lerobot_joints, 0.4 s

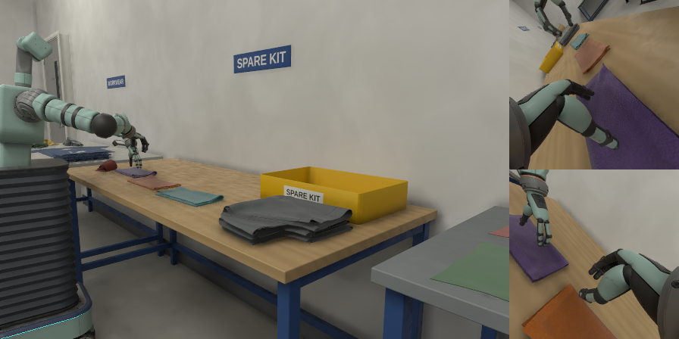R joints 55 61 -55 124 55 -68 82, 493 -117 148, 15 20 -97, 92 32 21, 30, tips 13 18 104, 18 61 105, 3 61 105. L joints 70 49 -75 78 127 -53 -41, 534 117 44, 0 -3 -100, -13 99 -3, 81, tips 12 10 103, 18 -89 104, 3 -90 106. Torso joints 252. Base. Camera -74 -1925 349, 56 81 -16, 82 -57 0
{"right_j1.pos": 55.2, "right_j2.pos": 60.9, "right_j3.pos": -54.5, "right_j4.pos": 123.8, "right_j5.pos": 54.8, "right_j6.pos": -67.8, "right_j7.pos": 81.9, "right_grip.pos": 37, "right_thumb_x.pos": 13.0, "right_thumb_y.pos": 18.2, "right_thumb_z.pos": 104.4, "right_index_x.pos": 17.6, "right_index_y.pos": 60.8, "right_index_z.pos": 105.3, "right_middle_x.pos": 3.4, "right_middle_y.pos": 61.0, "right_middle_z.pos": 105.0, "left_j1.pos": 69.8, "left_j2.pos": 49.0, "left_j3.pos": -75.2, "left_j4.pos": 78.4, "left_j5.pos": 127.1, "left_j6.pos": -53.4, "left_j7.pos": -41.3, "left_grip.pos": 100, "left_thumb_x.pos": 12.4, "left_thumb_y.pos": 10.0, "left_thumb_z.pos": 103.3, "left_index_x.pos": 17.9, "left_index_y.pos": -88.6, "left_index_z.pos": 104.4, "left_middle_x.pos": 3.1, "left_middle_y.pos": -89.7, "left_middle_z.pos": 105.5, "t1.pos": 252.0, "forward.pos": 0.0, "left.pos": 0.0, "turn_left.pos": 0.0}

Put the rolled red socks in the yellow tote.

{"right_j1.pos": 55.3, "right_j2.pos": 60.9, "right_j3.pos": -54.5, "right_j4.pos": 123.8, "right_j5.pos": 54.8, "right_j6.pos": -67.8, "right_j7.pos": 81.9, "right_grip.pos": 37, "right_thumb_x.pos": 12.9, "right_thumb_y.pos": 18.3, "right_thumb_z.pos": 104.4, "right_index_x.pos": 18.0, "right_index_y.pos": 61.1, "right_index_z.pos": 105.2, "right_middle_x.pos": 3.2, "right_middle_y.pos": 60.9, "right_middle_z.pos": 105.0, "left_j1.pos": 69.4, "left_j2.pos": 46.8, "left_j3.pos": -76.7, "left_j4.pos": 75.3, "left_j5.pos": 128.2, "left_j6.pos": -53.5, "left_j7.pos": -45.2, "left_grip.pos": 100, "left_thumb_x.pos": 12.6, "left_thumb_y.pos": 10.4, "left_thumb_z.pos": 103.7, "left_index_x.pos": 17.9, "left_index_y.pos": -89.5, "left_index_z.pos": 104.1, "left_middle_x.pos": 3.2, "left_middle_y.pos": -89.9, "left_middle_z.pos": 105.5, "t1.pos": 251.7, "forward.pos": 0.0, "left.pos": 0.0, "turn_left.pos": 0.0}
